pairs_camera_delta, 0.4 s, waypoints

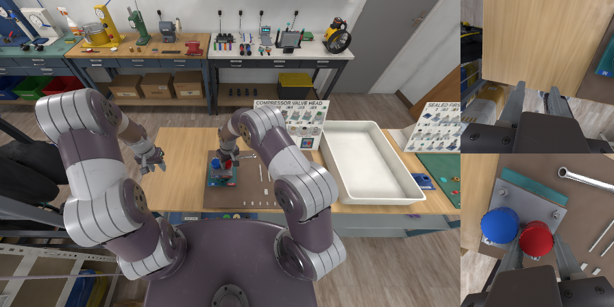R -11 51 834, -1 58 82, 84 -45 32, 49. L -318 63 743, 0 56 83, 100 -3 2, 37. Base. Head 0 55. Camera 861, 0 -57 -82

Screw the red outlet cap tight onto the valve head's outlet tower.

R: position x=+2 y=-2 z=+1 rotation rx=-0.1 ry=-9.0 rz=-13.0 grip=+15 | L: position x=+0 y=+0 z=+0 | base forward=+0 left=+0 turn_left=+0.0 | head pan=-0.1 tilt=+0.0
